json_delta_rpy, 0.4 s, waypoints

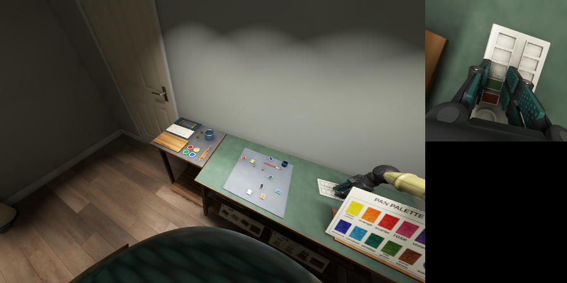R 769 -509 41, -1 28 -96, 100 3 0, 29. Camera 127 30 825, 67 27 -69, 38 -93 0

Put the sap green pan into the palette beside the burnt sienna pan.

{"arm": {"position": {"x": 0.0, "y": 0.2, "z": -1.6}, "grip": 0.38}}
